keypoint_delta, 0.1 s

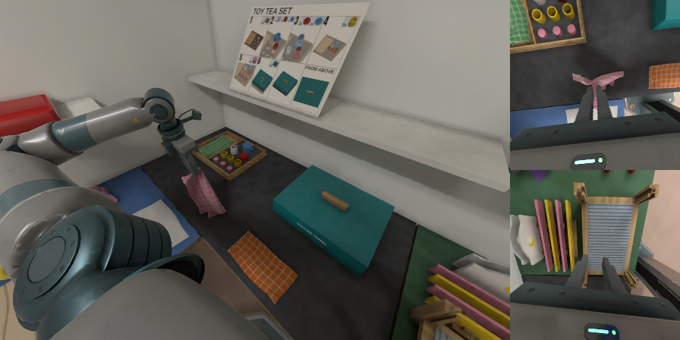R 516 397 -55, -2 100 1, -77 -1 -64, 36. L -226 428 463, 9 99 10, 75 0 -66, 9. Base. Head 38 42. Camera 1379, 0 67 74, 100 0 0

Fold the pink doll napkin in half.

R500500500500500500500500500 L488468518500500511505500504 B500500500 E500500
